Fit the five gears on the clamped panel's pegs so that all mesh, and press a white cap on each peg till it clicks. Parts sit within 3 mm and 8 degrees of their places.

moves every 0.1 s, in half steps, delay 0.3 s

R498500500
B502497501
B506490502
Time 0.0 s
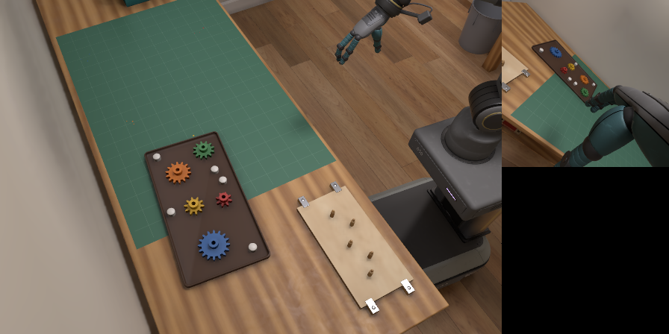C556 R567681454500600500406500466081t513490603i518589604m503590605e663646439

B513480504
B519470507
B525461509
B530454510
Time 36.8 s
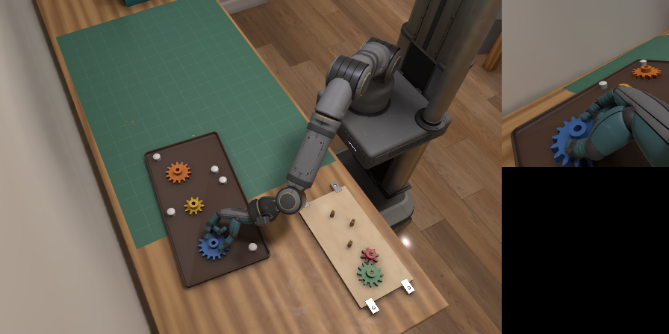C556 R477746362448556436422500563020t513516605i513562605m505536562e557681434

Rt500504500i500496500
Rt500504500i500496500
Rt500502499i500498499
Rt500506498i501494498m500500498
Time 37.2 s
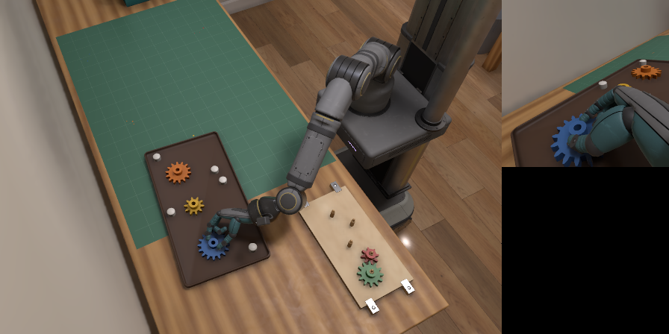C556 R477746362448556436422500563011t513523605i513557605m505536562e557681434

Rt500510497i501490497m500500497
Rt501510497
Rt501510497m500500497
Rm500500497
hold
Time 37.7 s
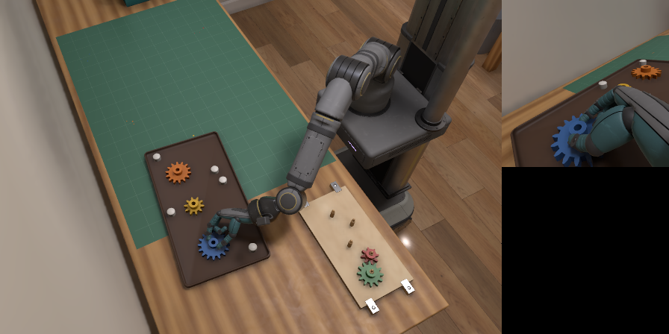C556 R477746362448556436422500563010t513524604i513556605m505537561e557681434

Rm500500497
hold
hold
R514480502m500500498
R534460501
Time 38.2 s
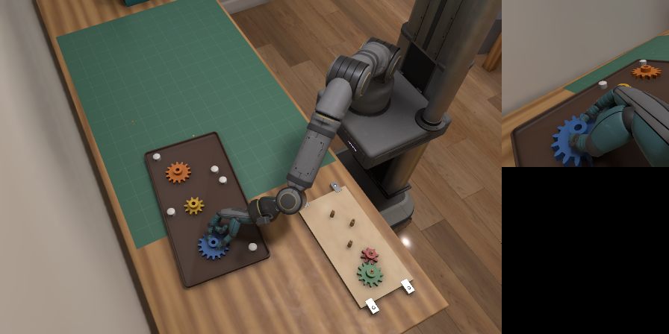C556 R477746362448556436422500563009t513525604i513556605m505537557e557681434

R562436499500498500500
R584422498500496500500m500501499
R604420498500492500500
R618426500500488500500
R630442499500482500500
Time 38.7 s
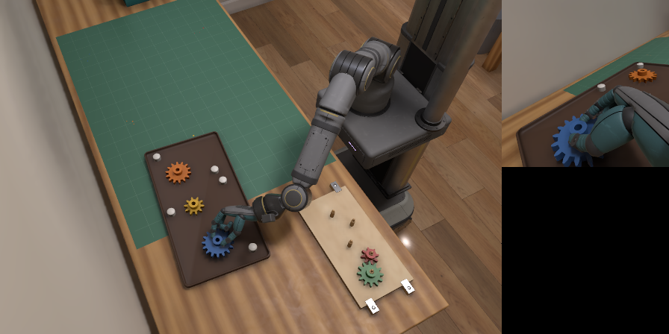C556 R480743362448556436422500563009t513525604i512556605m505537554e559677435

R636458499500478500500
R640474499500476500500
R640486499500474500500
R642494499500472498500
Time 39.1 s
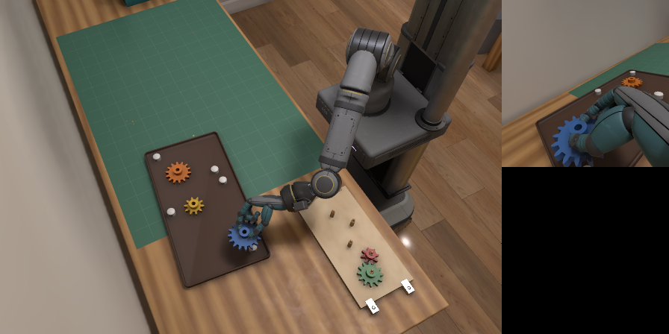C556 R497731361451556433420500559009t513525604i512556605m505538553e568665441

R642498499500472498500
R642502499500472498500
R640508499502474500500
R634522499502478500500
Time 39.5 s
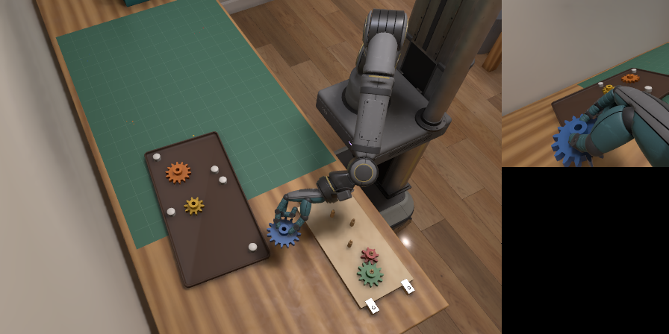C556 R522727361461556427411500546009t513525604i512556605m505538553e576657447

R624536500500482500500
R602544500
R576542501
R544528499
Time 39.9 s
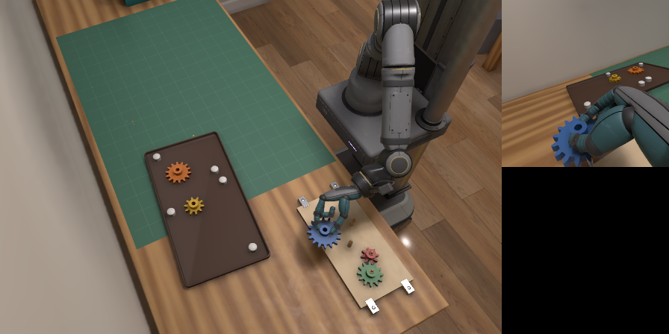C556 R545728361473556422406500533009t513525604i512556605m505538553e582654450

hold
hold
hold
R498500502
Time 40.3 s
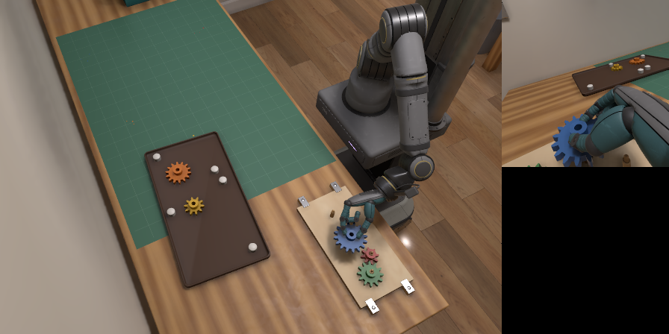C556 R560734360476556421404500529009t513525604i512556605m505538553e584656447

hold
R498502502
R496506502
R496510500
R496512500
R498512500
